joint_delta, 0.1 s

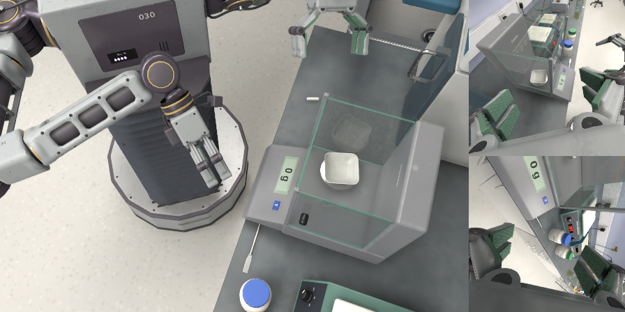R joints 91 20 -77 124 -127 94 0, 468 100 183, 67 25 -70, 71 5 70, 112. L joints -26 69 85 143 -77 95 37, 348 370 318, 73 -18 -66, -10 -98 16, 112. Torso joints 278. Camera 815 69 1021, -40 9 -91, 26 97 -2

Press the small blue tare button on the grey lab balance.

R502501502501503503500500
